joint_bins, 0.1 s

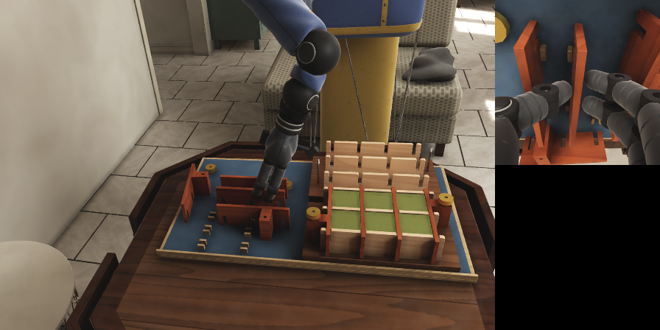R joints 102 21 -127 76 -76 4 145, 921 -290 826, 5 -35 -94, 100 -2 6, 11, tips 0 -17 177, 15 17 178, -15 16 178. Torso joints 653. Camera 1769 -151 1493, -81 -17 -57, -14 99 -8

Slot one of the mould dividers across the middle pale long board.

128 128 128 128 128 128 128 6 128 130 128 128 126 128 128 126 128 128
